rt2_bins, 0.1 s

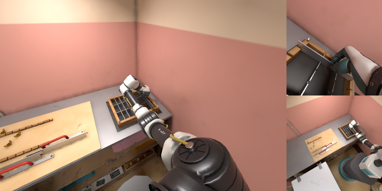R 513 -549 82, -1 -8 -100, -26 -96 8, 0, tips 15 39 125, 24 53 126, 6 52 126, -10 42 58, -22 41 52. Base. Head -45 38. Camera 68 -66 630, 53 -56 -64, -71 -70 2

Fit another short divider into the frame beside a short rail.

0 128 128 127 128 128 128 255 128 128 128 128 128 128 128 128 128 128 128 128 128 128 128 128 128 128 128 128
